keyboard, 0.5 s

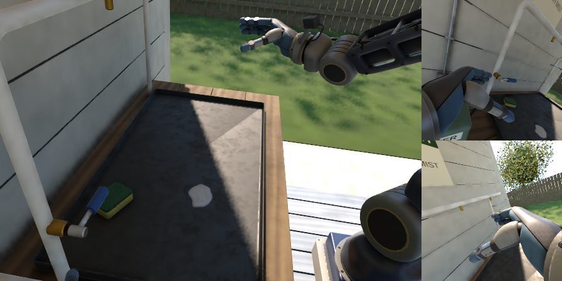R 88 184 684, -97 20 9, 3 -29 96, 81, tips 13 -10 103, 18 89 104, 3 90 105, -11 90 102. L -86 343 182, 10 28 95, 98 15 -15, 81, tips 13 10 103, 18 -89 104, 3 -89 105, -11 -90 102. Camera 635, 4 57 82, 100 -7 0

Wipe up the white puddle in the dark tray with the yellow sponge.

R> a55 f69 s11 i4 q8 l11
